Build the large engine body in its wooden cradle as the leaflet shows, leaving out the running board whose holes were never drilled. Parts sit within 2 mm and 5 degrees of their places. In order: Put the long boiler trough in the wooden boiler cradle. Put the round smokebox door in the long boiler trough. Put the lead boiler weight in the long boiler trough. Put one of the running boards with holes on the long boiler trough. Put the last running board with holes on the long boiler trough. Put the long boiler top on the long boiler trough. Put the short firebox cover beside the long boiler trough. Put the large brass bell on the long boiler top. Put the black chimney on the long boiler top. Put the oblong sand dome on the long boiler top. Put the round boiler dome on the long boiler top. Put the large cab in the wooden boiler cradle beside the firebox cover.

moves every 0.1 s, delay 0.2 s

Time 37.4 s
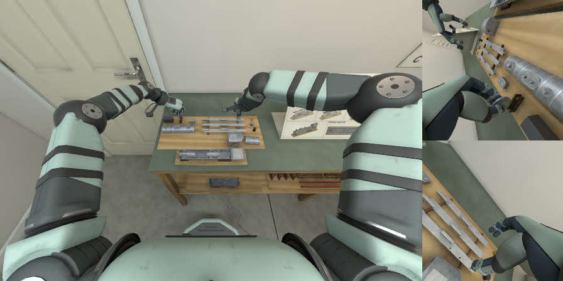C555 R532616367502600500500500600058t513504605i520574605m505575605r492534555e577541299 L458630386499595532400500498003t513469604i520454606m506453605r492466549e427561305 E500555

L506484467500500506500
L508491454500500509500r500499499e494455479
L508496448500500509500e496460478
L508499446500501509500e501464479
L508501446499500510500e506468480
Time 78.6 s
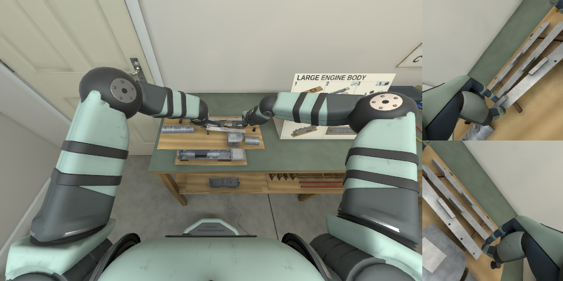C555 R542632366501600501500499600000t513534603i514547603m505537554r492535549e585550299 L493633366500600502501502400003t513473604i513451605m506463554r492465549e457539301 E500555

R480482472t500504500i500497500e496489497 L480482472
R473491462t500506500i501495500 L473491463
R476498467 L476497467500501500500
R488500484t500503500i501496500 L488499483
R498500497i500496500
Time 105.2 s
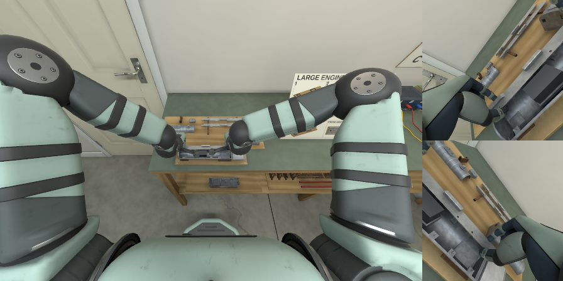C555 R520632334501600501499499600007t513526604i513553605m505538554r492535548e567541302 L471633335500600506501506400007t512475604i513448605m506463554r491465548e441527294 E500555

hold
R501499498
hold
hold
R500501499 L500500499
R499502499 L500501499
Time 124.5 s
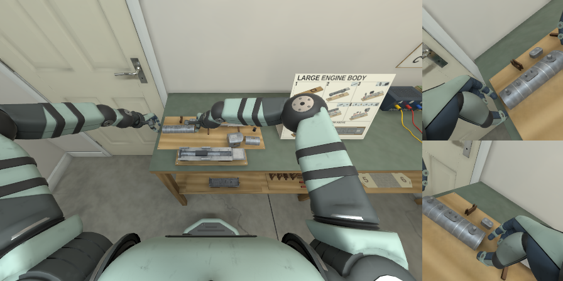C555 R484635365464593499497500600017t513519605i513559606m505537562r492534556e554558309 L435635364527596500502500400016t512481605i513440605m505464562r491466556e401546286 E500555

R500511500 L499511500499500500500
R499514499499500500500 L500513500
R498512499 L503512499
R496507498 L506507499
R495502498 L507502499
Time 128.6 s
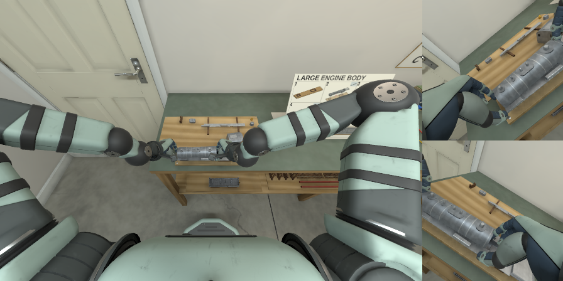C555 R508629323464593498502503600018t513519605i512561606m505537562r492534556e579545301 L464629323526597497501497400016t512481605i513441605m506464562r491466556e409530282 E500555

R495500498 L506498499
hold
hold
R495497498496498501500 L506497498496501499500
R495495499492497501500 L506496498492501499500
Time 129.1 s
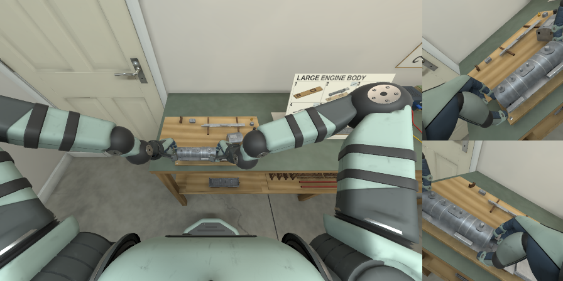C555 R507630323462592498504503600017t513519605i513560606m505537562r492534556e579547301 L464629324523597497500497400016t512481605i512440605m506464562r491466556e410529282 E500555

R496495499494497501500 L507495499494501499500
Ri503496499
hold
hold
Ri502498500 Li503503500
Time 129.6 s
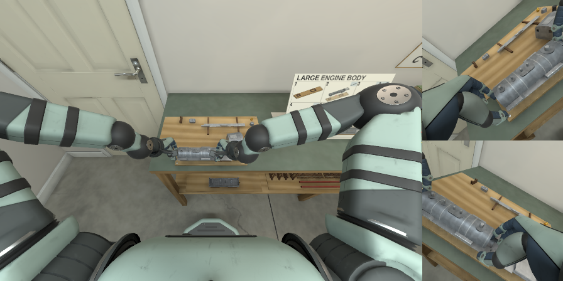C555 R508630322462592490502511599017t513519605i513559605m505537562r492534556e581547300 L464629323523597489500488401016t512481605i513440605m506464562r491466556e411528282 E500555

Ri502499500
hold
R495499499 L506499500501501498500
R495499500500498501500
R495499500i502499501 L506499500500501499500
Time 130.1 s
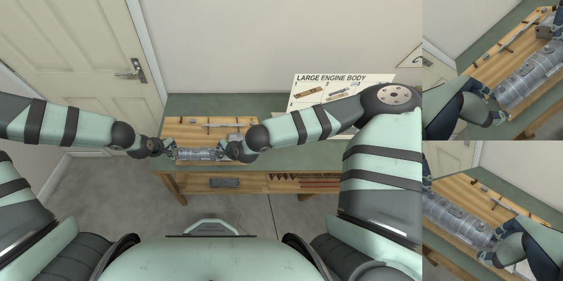C555 R508630322462592490502511599017t513519605i513559605m505537562r492534556e581547300 L464629323523597489500488401016t512481605i513441605m506464562r491466556e411528282 E500555

L506498499500501499500
Li503502500
hold
Ri503497500
R494497497500499501500i503496500 L505497500
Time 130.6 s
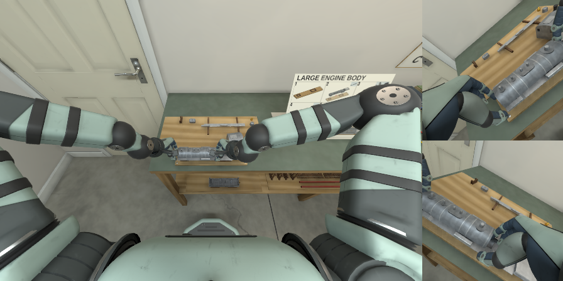C555 R508630323462592490502512599018t513519605i512561606m505537562r492534556e581547300 L464629323523597489501488401016t512481605i513441605m506464562r491466556e411528282 E500555

R494497496500500501500 L505497500501503499500i503501500
R494497497i503496499
R494497498
L506497499
hold
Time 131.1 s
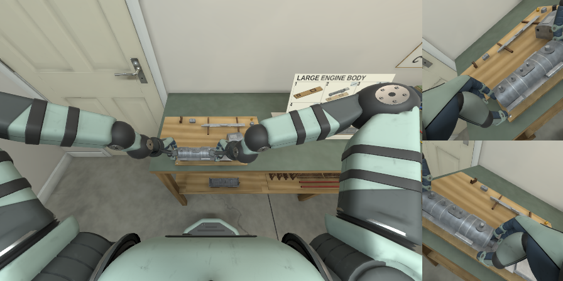C555 R507630323462592490503512599017t513519605i512560606m505537562r492534556e581547300 L464629323523597489500489401016t512481605i513440605m506464562r491466556e411528282 E500555

hold
R495499498 L506498499500501498500
R495500498501497501500 L506500498
R495501498 L506501498
R495501498 L506501498
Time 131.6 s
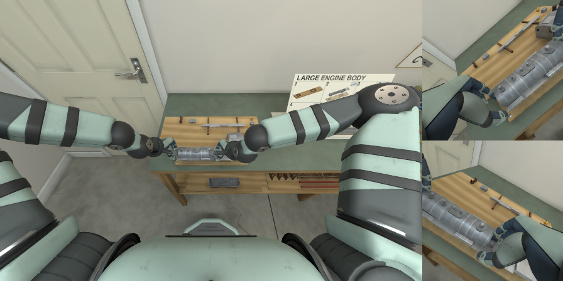C555 R507630323462592490503512599017t513519605i513559605m505537562r492534556e580547300 L464629324523597489500488401016t512481605i513440605m506464562r491466556e411528282 E500555

R495500498
Ri502498501
hold
hold
Ri503497500 Li502503499
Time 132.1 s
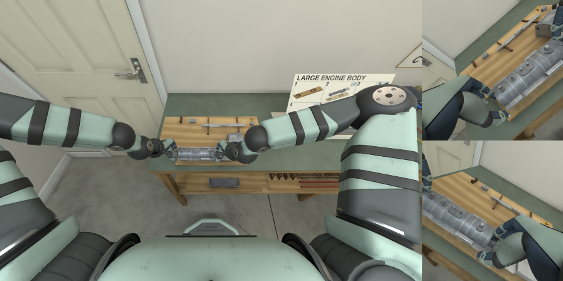C555 R507631323462592490502511599017t513519605i512560605m505537562r492534556e581548301 L464630323523597489500488401016t512481605i513440605m506464562r491466556e411529283 E500555

L506498499
R495499498 L506499499
R495501498 L506500499
L506500499
R495499498500499501500i503497499 Li502502500
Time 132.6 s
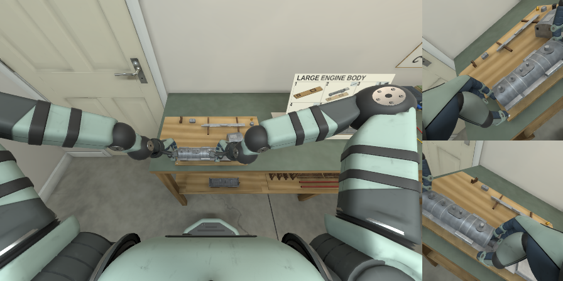C555 R507631323462592490502511599017t513519605i512560606m505537562r492534556e581548301 L464631323523597489500488401016t512481605i513441605m506464562r491466556e411529283 E500555

Li503502501
hold
L505498499
R499498497 L501498499i503503500
R504497498 L497497498
R506493498 L495494498
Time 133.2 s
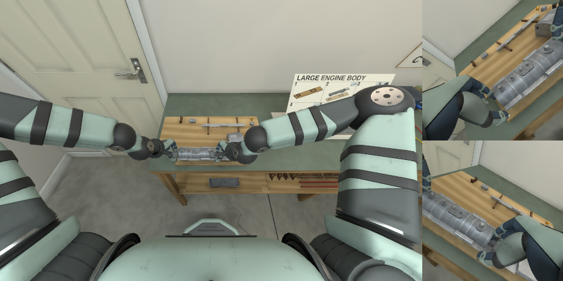C555 R507632323462592490503512599017t513519605i513559605m505537562r492534556e581548301 L464631323523597489500488401016t512481605i513440606m506464562r491466556e411529283 E500555

R506487498 L494489498e490499489
R504478498i500499501 L496482499500500500500i499500500e493494486
R502474499i498501501 L498477499i498498500e497489485
R501482499i498502500 L499483499
Ri498502500 Li498498500
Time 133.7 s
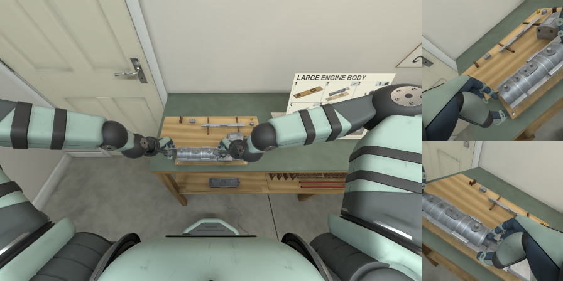C555 R510626322461592490501511599016t513519605i515557605m505537562r492534556e585545298 L461626323524596489499489401015t512481605i515443605m505464562r491466556e406528278 E500555

hold
L501500500
hold
hold
R499499498
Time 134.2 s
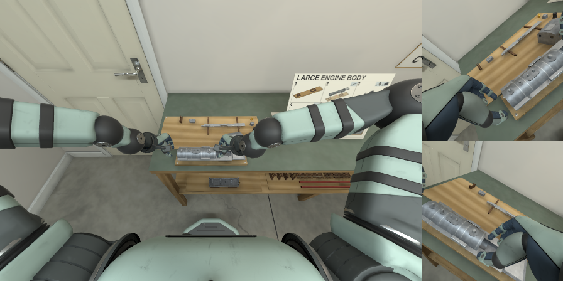C555 R510622322461592490501512599017t513519605i513560606m505537562r492534556e586542296 L461622323524596489499488401016t512481605i513440605m505464562r491466556e406526275 E500555

hold
L500500499
hold
hold
hold
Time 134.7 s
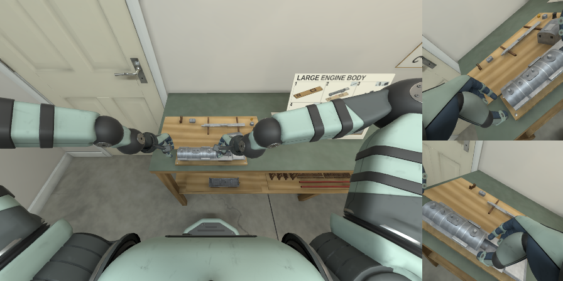C555 R510622322461592490501511599017t513519605i513560606m505537562r492534556e585542296 L461622323524596489499489401016t512481605i512440605m505464562r491466556e406526276 E500555

Rt500499500i500501500m500500501
Rt500493501i501509501m499501509
Rt500483501i503519501m498511528
Rt500475499i503525499m499535540
Rt500477497i505518498m499546532
Ri505512497m501542516
Rm502525502
Rm502511500
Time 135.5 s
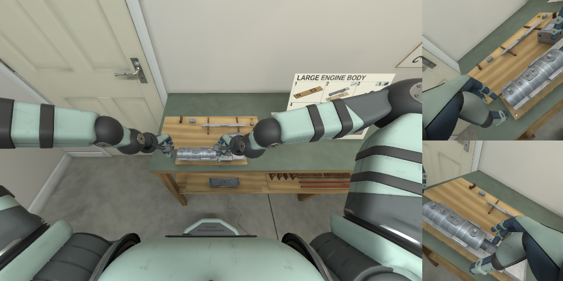C555 R510622322461592490501511599065t512497605i516584606m503564602r492534556e585542296 L461622323524596489499489401016t512481605i512440605m505464562r491466556e406526275 E500555

hold
hold
Rm500501500
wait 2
R518498511501500495500t500509501i500492501m500496500 L501496517502500503500
R536496524503501490500t500512501i500489501m500493500e518501490 L501492536503500506500
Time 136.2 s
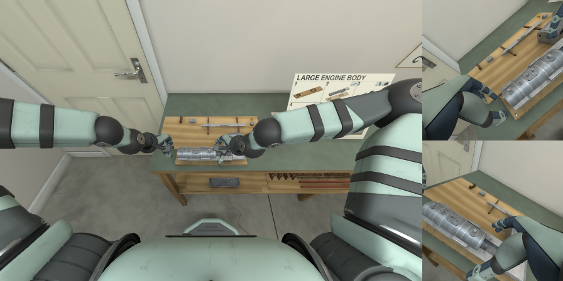C555 R510622322461592490501511599081t512490603i520589604m506590605r492534556e585542296 L461622323524596489499489401016t512481605i512440605m505464562r491466556e406526276 E500555

R545495531503501488500t500510501i500487501m500490500e519501489 L503490544503500507500
R545496530503501487500t500508500i500493500m500489500e514499490 L503491544503500507500
R544495530503501487500t500503500i500498500m500498500e510497491 L501491543503500507500
R542495529503502487500t500508500i500497500m500499500r500500499e508499494 L500490542503500506500
R542495529504502487500t500503500m500498500r500499500e506500496 L500490543504500506500
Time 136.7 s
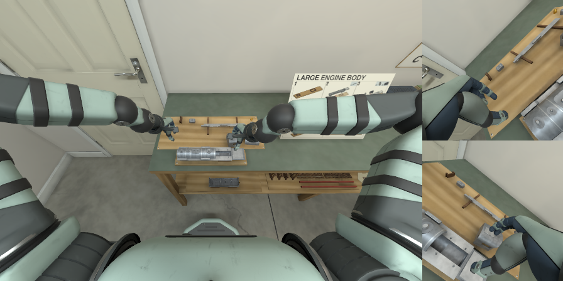C555 R529620336479598494505507600062t512502604i520576605m506578605r492534556e592541291 L461619343514599493500493400016t512481605i512440605m505464562r491466556e415524282 E500555

R541498528504501487500m500495500e504502498 L501491543504500507500
R534507523503501489500m500495500 L501493542503500507500
R524518515501501493500 L501497538503500506500
R511526507501501497500m500498500r500501500 L500503523
R503529501501500499500 L499507507
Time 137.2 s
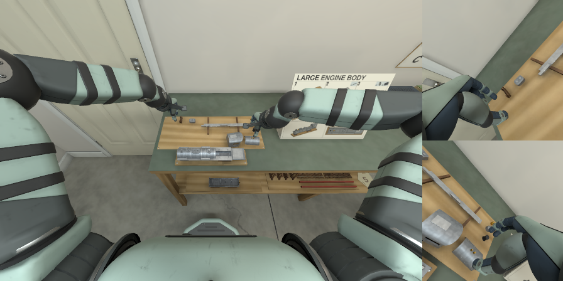C555 R550621350500600499508501600055t513506604i520573605m506575605r492533556e596542289 L461614367502600498501498400016t512481605i512440605m505464562r491466556e428526291 E500555

R499524498 L498505499
R499517498
R499509498
hold
hold
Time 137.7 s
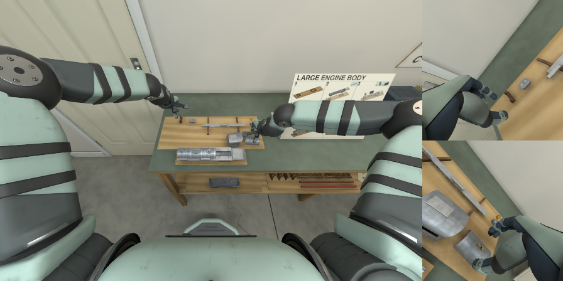C555 R553634351502600500508500600055t513506604i520573605m505573605r492534556e596548293 L461617371500600500501500400016t512481605i512440605m505464562r491466556e432529294 E500555

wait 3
R499499500 L499500499
hold
hold
L499499499
hold
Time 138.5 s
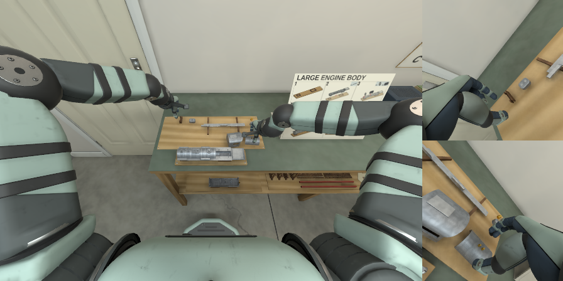C555 R552634352502600500508500600055t513506604i520573605m505573605r492534556e595549293 L461617371500600500501500400016t512481605i512440605m505464562r491466556e432529294 E500555

R500500498
R500505498499501500500
R500511499
R500515499
R500517499
R500515499
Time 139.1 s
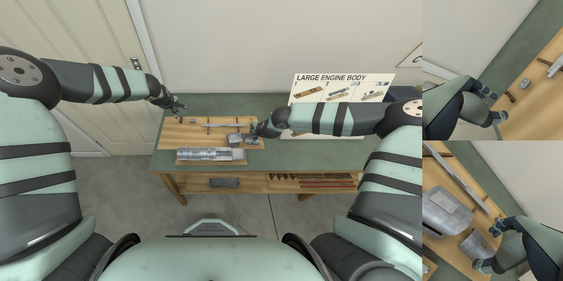C555 R552638352502600499509501600055t513506604i520573605m505573605r492534556e594550294 L461617371500600500501500400016t512481605i512440605m505464562r491466556e432529294 E500555

R500510499
R500504499
R500501498
hold
Rt500503500i500497500m500498500
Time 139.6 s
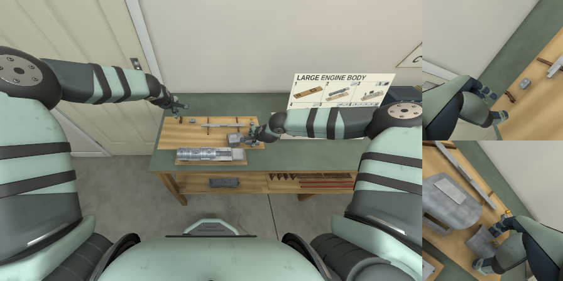C555 R552643352502600499508501600055t513506604i520573605m506573605r492534556e594553296 L461617371500600500501500400016t512481605i512440605m505464562r491466556e432529294 E500555

Rt500506500i500494500m500495500
hold
Rt500506500i500494500m500495500
Rt500504500i500495500m500495500
Rt500499500i500499500m500495500
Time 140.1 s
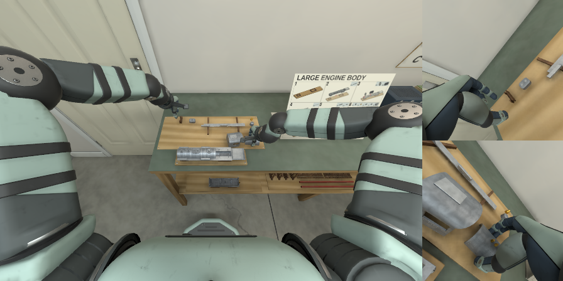C555 R552643351502600499509501600046t513511604i520568605m506570605r492534556e594554296 L461617371500600500501500400016t512481605i512440605m505464562r491466556e432529294 E500555

Rm500495500
Rt500506500i500498500m500499500
Rt501516498i499493499m500496499r500500498
Rt502524496i499489499m499492498
Rt502524495i499489498m499490497r500500497
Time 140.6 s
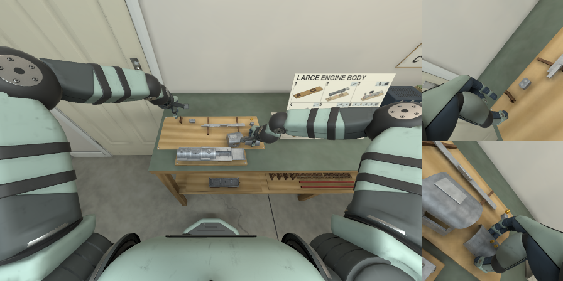C555 R552643351502600499509501600043t513511604i520567605m506567605r492534556e594554296 L461617371500600500501500400016t512481605i512440605m505464562r491466556e432529294 E500555

Rt502523495i499487498m500488497
Rr500500498
Rr500500498
Rm499489498r500500498
R499499499
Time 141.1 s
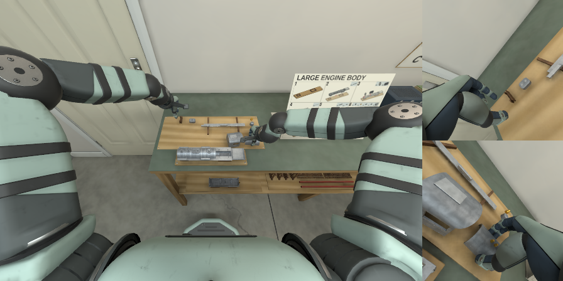C555 R552643351502600499509501600040t513513604i520566605m506566605r492534552e594553296 L461617371500600500501500400016t512481605i512440605m505464562r491466556e432529294 E500555

R499494499r500500498e502501499
R499486499
R500477499
R499469499r500501498
R499466499
R499466499
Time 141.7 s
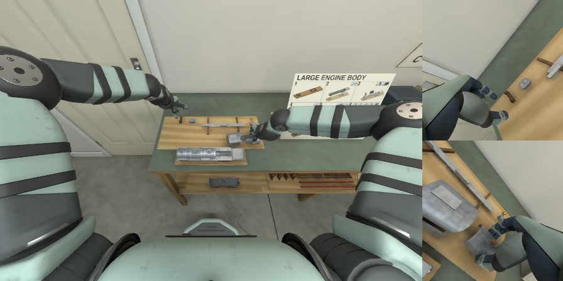C555 R552638351502600499509501600040t513513604i520566605m505566605r492534549e595551294 L461617371500600499501499400016t512481605i512440605m505464562r491466556e432529294 E500555

R497468498
R493470495t501523494r499501499
R479478486500498500500
R464488476499497500500
R456495471499497500500e471490512
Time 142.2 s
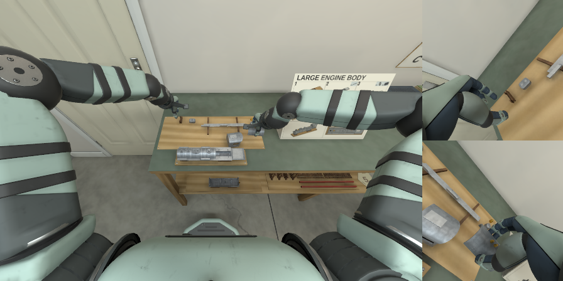C555 R551621350501600499509501600040t513513604i520566605m505566605r492535547e595541290 L461617371500600500501500400016t512481605i512440605m505464562r491466556e432529294 E500555

R454498469500497500500e467491513
R454500469500497500500e462491513
R456500470500497500500
R462506474499497500500
R471512479
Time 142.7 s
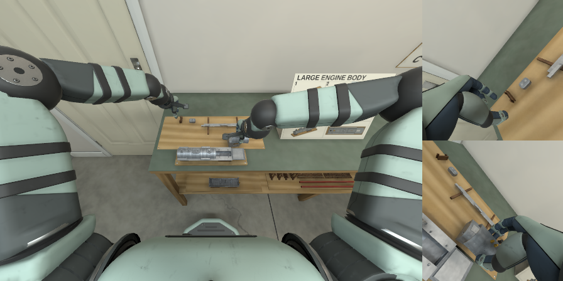C555 R529618336502600499503501600040t512514604i520566605m505566605r491536547e579535294 L461617371500600500501500400016t512481605i512440605m505464562r491466556e432529294 E500555

R483519487
R494522495
R500519499
R502514499
R501507499
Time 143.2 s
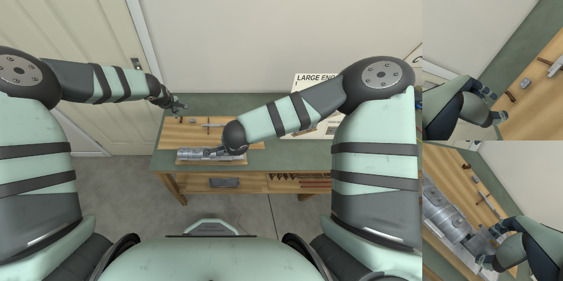C555 R516626328502600499501501600040t512514604i520566605m505566605r491536547e564536300 L461617371500600500501500400016t512481605i512440605m505464562r491466556e432529294 E500555

hold
hold
hold
hold
hold
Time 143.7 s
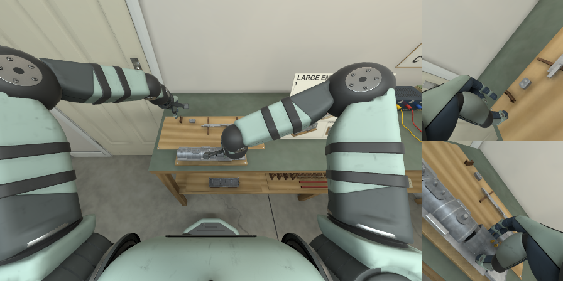C555 R516630328502600499501501600040t512514604i520566605m505566605r491536547e562538301 L461617371500600500501500400016t512481605i512440605m505464562r491466556e432529294 E500555

R501499499
R502499499
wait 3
R498501499
R497503499
hold
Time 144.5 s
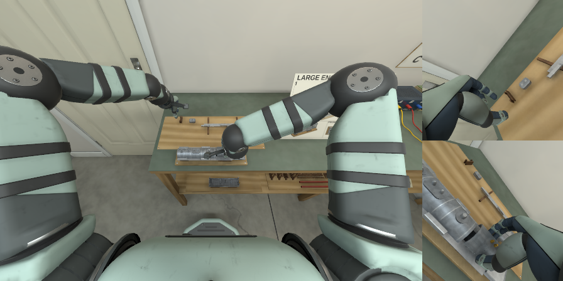C555 R517630328502600499501501600040t512514604i520566605m505566605r491536547e563538301 L461617371500600500501500400016t512481605i512440605m505464562r491466556e432529294 E500555

hold
hold
R500500498
R500502498
R500503499
R500503499
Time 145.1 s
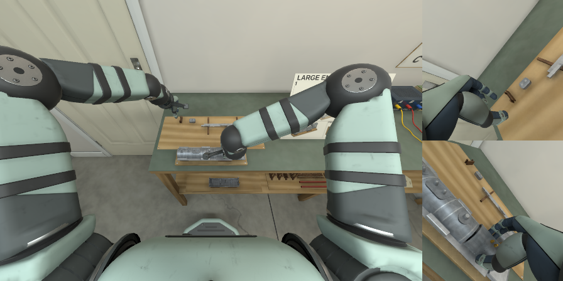C555 R516631328502600499501501600040t512514604i520566605m505566605r491536547e562539302 L461617371500600500501500400016t512481605i512440605m505464562r491466556e432529294 E500555

hold
hold
hold
hold
hold
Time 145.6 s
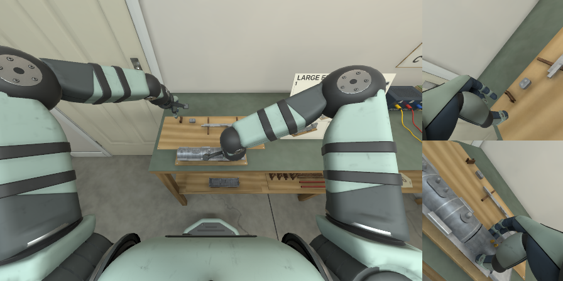C555 R516632328502600499501501600040t512514604i520566605m505566605r491536547e561540302 L461617371500600500501500400016t512481605i512440605m505464562r491466556e432529294 E500555

hold
R500499498
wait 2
R501501498
R501502498t501517497i499490499m500491498
Rt500506500i500497500m500497500
Rt500499500i500501500m500501500
hold
Ri500501500m500501500
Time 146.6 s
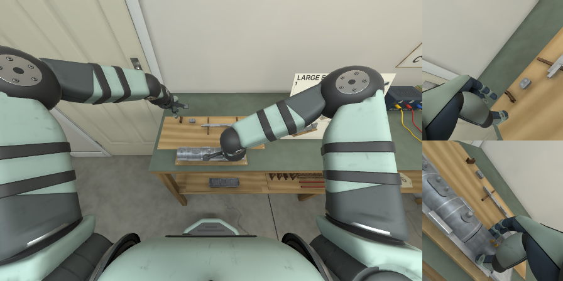C555 R516633328502600499501501600041t512513604i520567605m505567605r491536547e561540302 L461617371500600500501500400016t512481605i512440605m505464562r491466556e432529294 E500555

Rt500499500
Rt500497500i500502500m500503500
Rt500492500i500506500m500506500r500499502
Rt500494500i500507500m500507500r500499504
R500500499t500497500i500504500r500499504
Ri499500500m500505500r501499505
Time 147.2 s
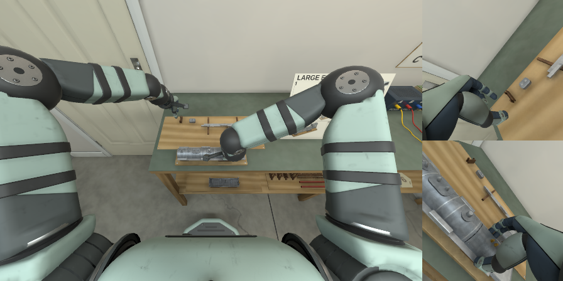C555 R516633328502600499501501600051t512508604i520572605m505571605r491536548e561540302 L461617371500600500501500400016t512481605i512440605m505464562r491466556e432529294 E500555

Ri500498500r501499504
Ri500497500r500499504
Rm500499500
Ri500499500m500496500
R500497499r500500501 L497498498
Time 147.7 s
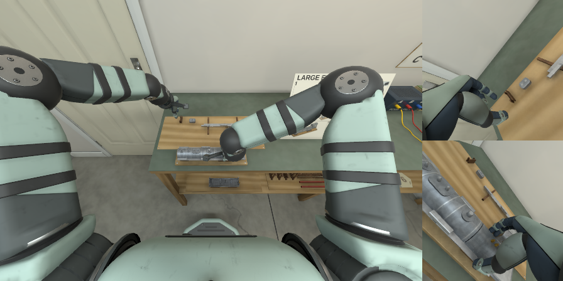C555 R516633328502600499501501600056t512506604i520573605m505577605r492534554e561540302 L461617371500600500501500400016t512481605i512440605m505464562r491466556e432529294 E500555

R500484499m500497500e508495497 L482496498
R501471500500499500500t500502500i500498500e513486491 L465494499
R504466505501498500500t500506500i500495500m500496500 L456493498
R509469513501498500500t500509500i500492500m500493500 L455493498
R519481526500496500500t500511500i500490500m500490500 L457496499
